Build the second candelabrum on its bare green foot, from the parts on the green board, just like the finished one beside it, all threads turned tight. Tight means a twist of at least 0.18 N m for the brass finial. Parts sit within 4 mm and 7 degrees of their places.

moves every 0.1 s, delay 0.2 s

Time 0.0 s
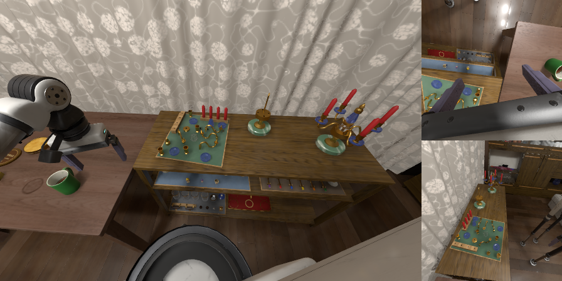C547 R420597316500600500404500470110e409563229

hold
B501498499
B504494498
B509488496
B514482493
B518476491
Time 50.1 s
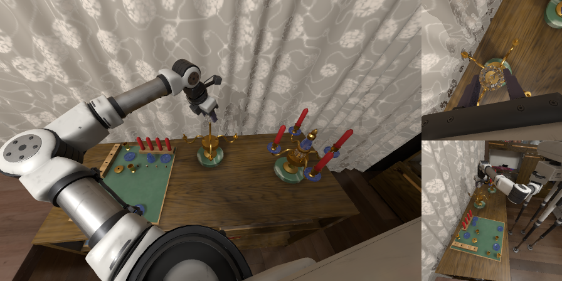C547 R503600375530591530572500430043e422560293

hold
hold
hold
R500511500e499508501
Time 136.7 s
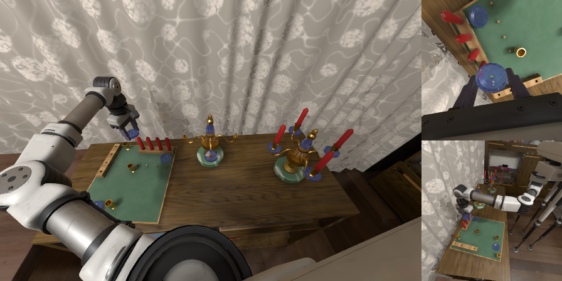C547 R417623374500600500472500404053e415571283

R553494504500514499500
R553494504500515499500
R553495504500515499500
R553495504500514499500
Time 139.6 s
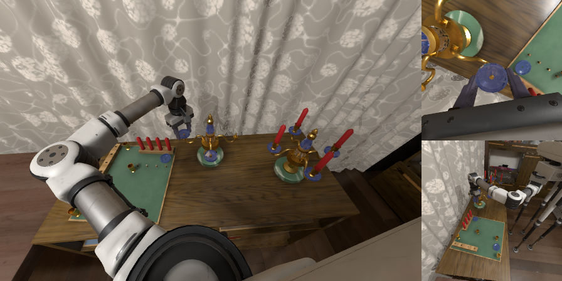C547 R472625374504600500430503429053e423572296

R500505500
R500505500
R500504500
R500503500
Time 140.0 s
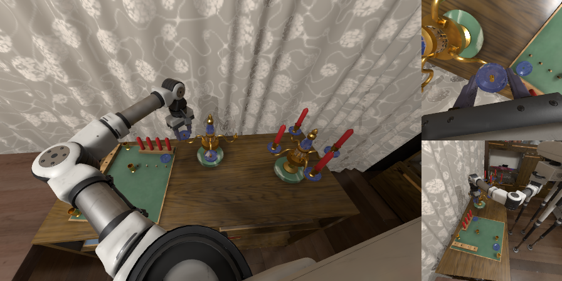C547 R472627374504600500430503429053e423573297

hold
hold
R500500500500500500518
hold
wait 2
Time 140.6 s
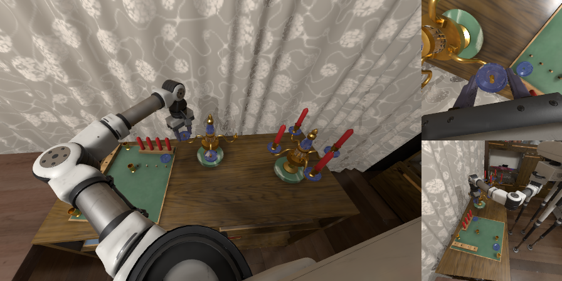C547 R472628374504600500430503429053e423574297

hold
hold
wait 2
R500486500
R498472498
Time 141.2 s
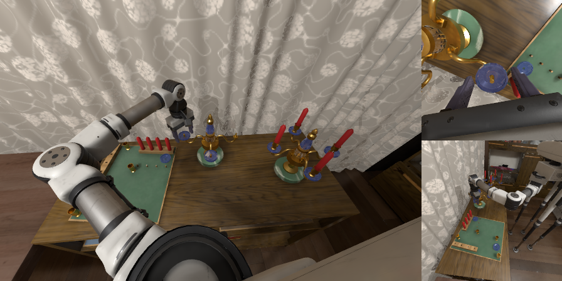C547 R472628374504600500430503429071e423574296

R487464490500499500500e494486489
R475466480499498500500
R465480472499498501500
R460496468500498501500
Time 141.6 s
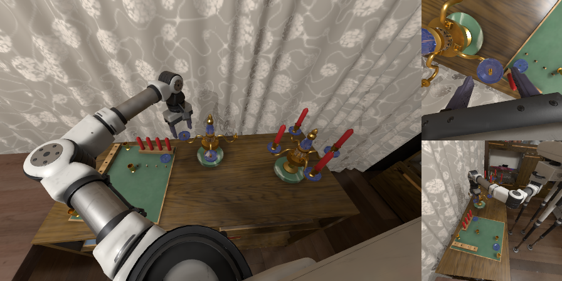C547 R470618373504600501430503428071e421569294

R458508467500497500500
R459515467500497500500
R459518467499497501500
R459519467499497501500
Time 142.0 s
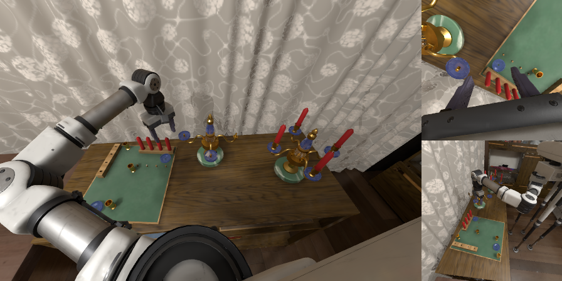C547 R456613361503600501433503426071e413568278

R459519467
R459518468500498500500
R460518468500497500500
R460519467499497501500
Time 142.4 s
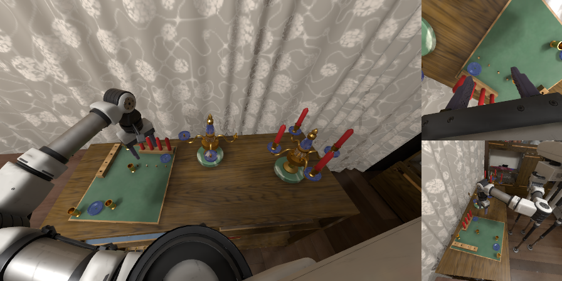C547 R437621347502600500436502423071e407573258

R460518467499497501500
R459518468500497501500
R459519468500497501500
R460522468500497501500e505515468
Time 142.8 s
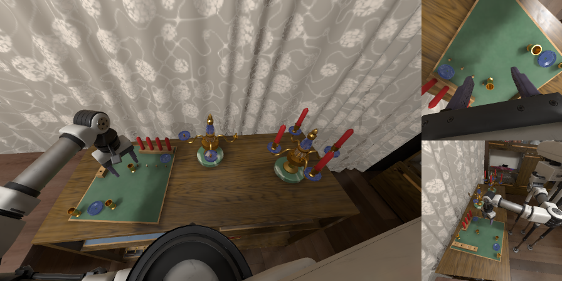C547 R420629333502600500439501421071e406577241

R462525470500497500500
R464530471500497500500
R466534473500497501500
R470536476
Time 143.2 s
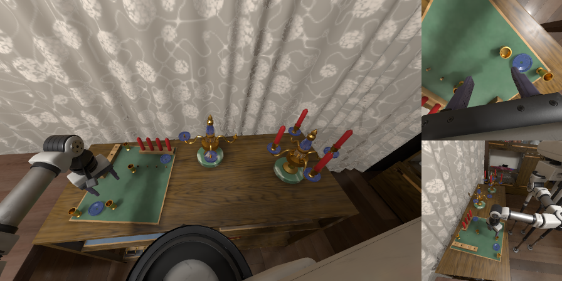C547 R400641318501600500443501418071e408584227

R477532482499498501500
R484524487499498501500
R492513493
R498504498
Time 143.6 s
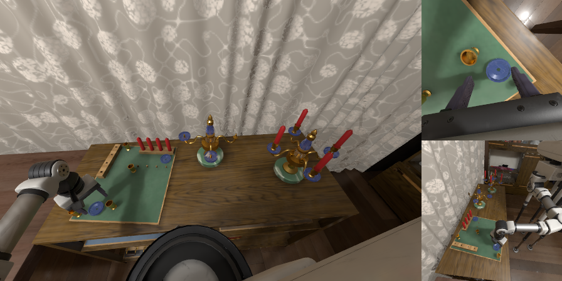C547 R387655307501600500446500416071e410590220

hold
hold
R499506501
R498512502
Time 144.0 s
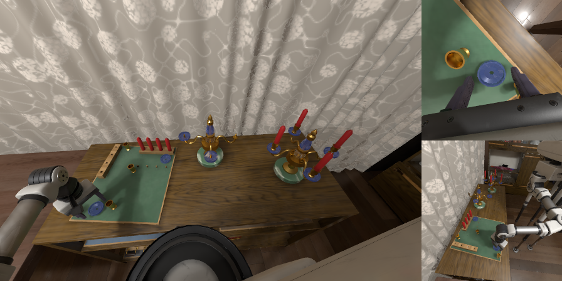C547 R385659306500600500447500415071e411591219

R499513502
R500511501
hold
R500502500
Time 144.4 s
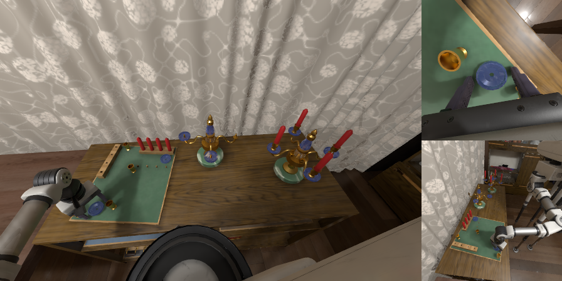C547 R384663306500600500447500415071e411593220

R500500500501500500495
hold
hold
hold
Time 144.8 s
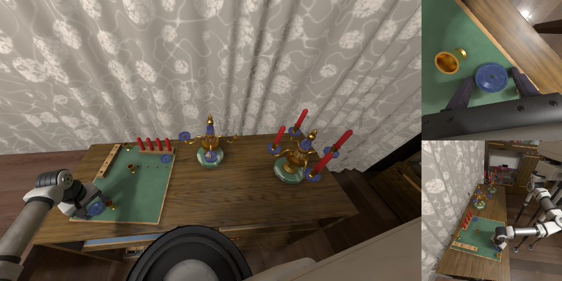C547 R384664306500600500447500415071e411594220

R500500500500500500495
hold
R500500500500500500495
hold
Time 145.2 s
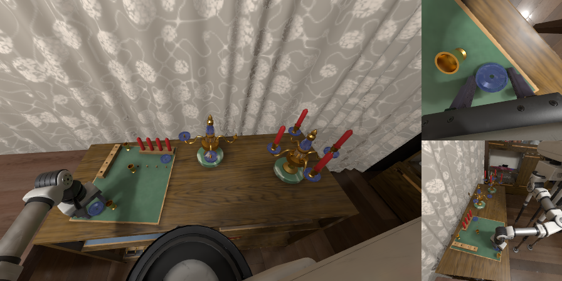C547 R384664306500600500447500415061e411594220

R500500500500500500495
hold
R500500500500500500495
hold
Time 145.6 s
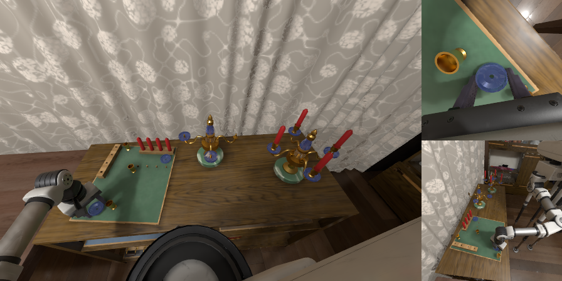C547 R384664306500600500447500415053e411594220

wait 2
R500485500e499496499
R501470501e498488498
R505457502e497479499
R511450503e498477498
R522452506
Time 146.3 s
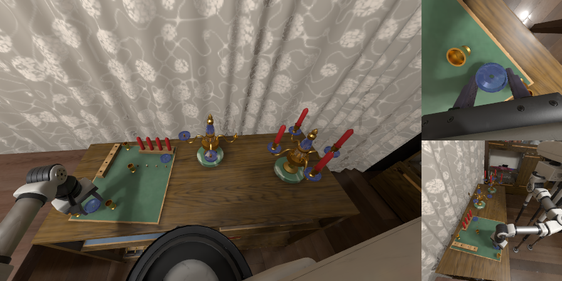C547 R385655307500600500447500415053e411591219

R532458509499499500500
R541468512
R547477514
R551484515500500500500
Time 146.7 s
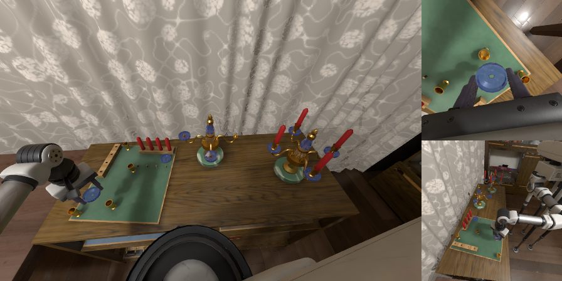C547 R393637309499600500447500415053e410581219

R552487515
R552488515
R552488515500499500500e495496523
R553488515
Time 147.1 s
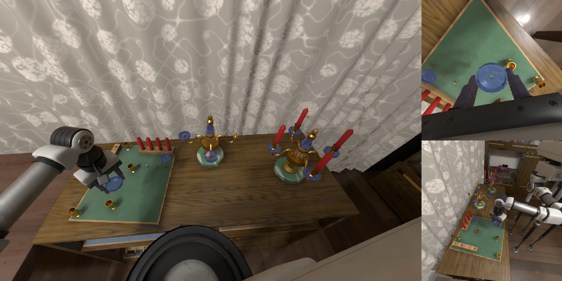C547 R418628316499600500447499415053e408576225

R552488516
R552488516500500500500
R551488516
R551488517
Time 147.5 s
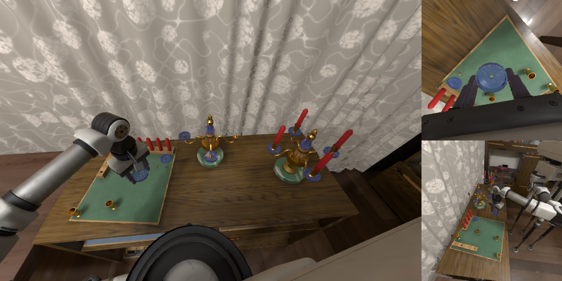C547 R438624322498600500448499414053e406574237

R551488518500499500500
R551487519
R550487520
R550488521
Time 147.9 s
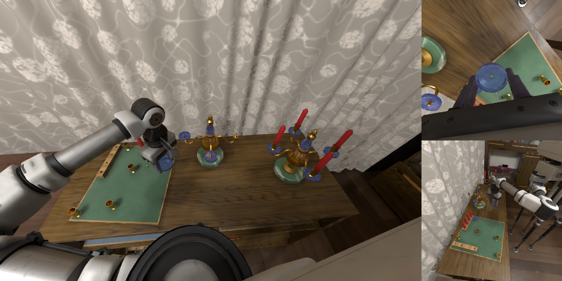C547 R464618330497600500449499414053e407568257

R550488521
R549488521500499500500
R549488522
R549488524
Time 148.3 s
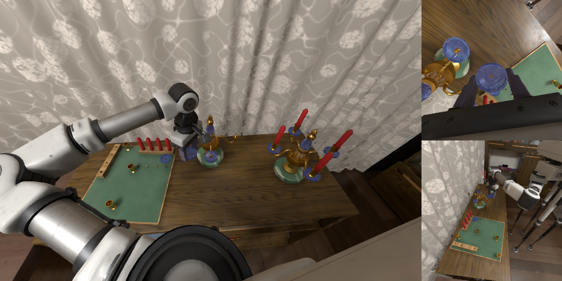C547 R486613339498600500449498414053e415562280

R548491526501500500500
R545499530
R542506535
R538509539500499500500
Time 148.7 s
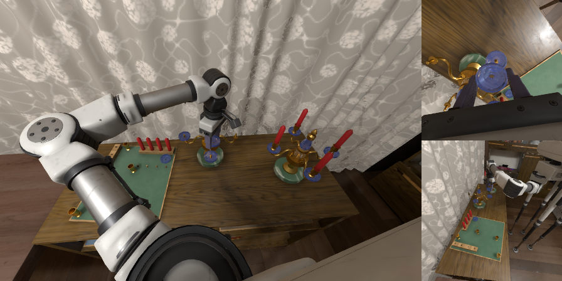C547 R507608349497600500450498413053e429556300

R533510543
R527511546
R521514545501500500500
R512520532
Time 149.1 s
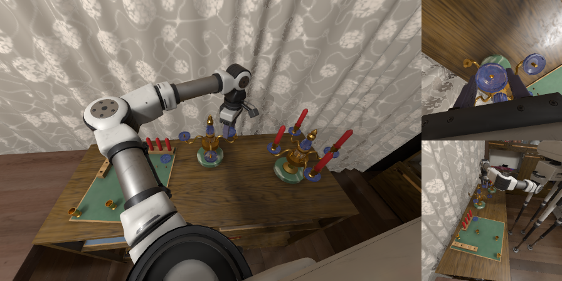C547 R523612366497600499451498413053e446557317

R504523516
R499516505
hold
hold
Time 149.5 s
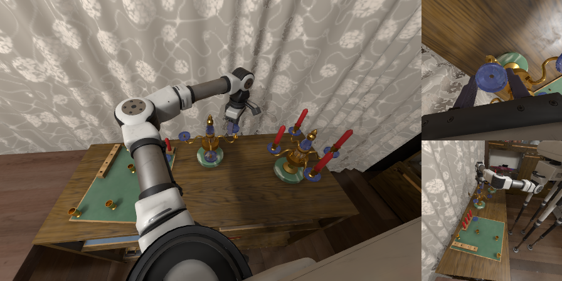C547 R528620378497600500451498413053e457562324

hold
R500500500
R501500499
R503500498
R504501498
R504501498
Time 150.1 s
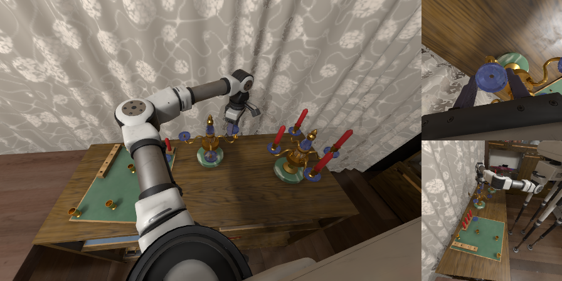C547 R529621377497600500451498413053e456563324

R504500497
R504500497
R504500497
R504501498501500500500
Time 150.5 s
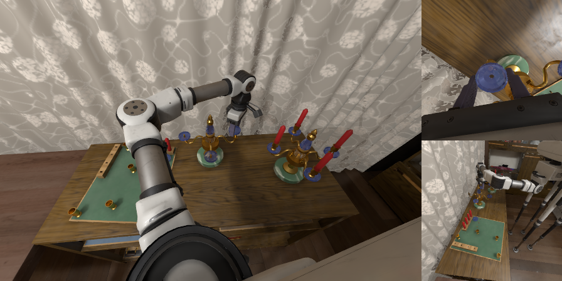C547 R530621376497600500451498413053e457563325

R504502498
R503502498
R502503499
R501504500
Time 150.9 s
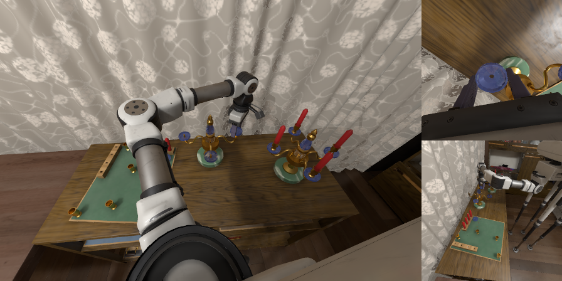C547 R532622375497600501451499413053e458563325

R500505500
R499505499
R499505499
R500505500
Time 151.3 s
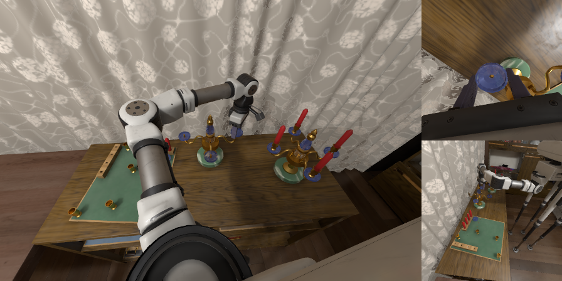C547 R532624375497600501451499413053e458564325

R500505500
R500505500
R500505500
R500505500
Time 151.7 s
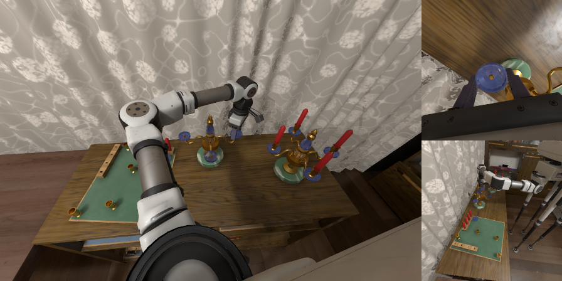C547 R532626375497600501451499413053e457565325

R500504500
R500504500
hold
R500501500
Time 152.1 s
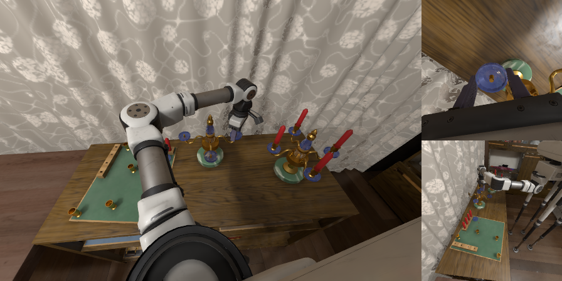C547 R532628375497600501451499413053e457566325

hold
hold
R500500500500500500518
hold
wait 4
